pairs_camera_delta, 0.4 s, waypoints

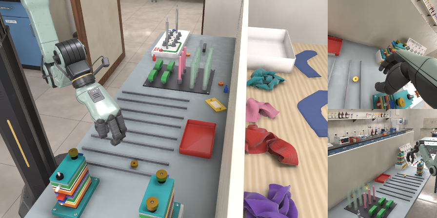R -160 75 821, 2 81 59, 65 44 -62, 40, tips 19 26 149, 31 85 150, 8 86 150, -13 49 79. Base. Camera 731, -1 -81 -59

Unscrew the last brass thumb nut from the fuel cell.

position x=-67 y=+13 z=-33 rotation rx=+0.5 ry=+21.8 rz=+16.7 grip=-1 thumb thumb_x=+0 thumb_y=+0 thumb_z=+0 index index_x=+0 index_y=+0 index_z=+0 middle middle_x=+0 middle_y=+0 middle_z=+0 ring ring_x=+0 ring_y=+0 ring_z=+0 | base forward=+0 left=+0 turn_left=+0.0
